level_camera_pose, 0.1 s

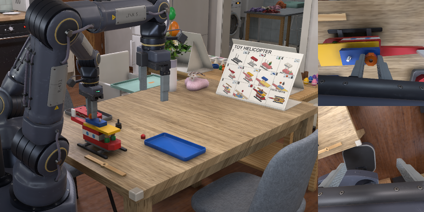R -16 336 1124, 0 100 0, 50 0 -87, 110. L -265 561 1559, 0 100 0, -62 0 78, 25. Base. Camera 693, 0 32 95, 100 0 0
R496584531500600500550500413110 L434640640500600500438500578025 B500500500

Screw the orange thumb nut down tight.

L434640640500600500484500599015
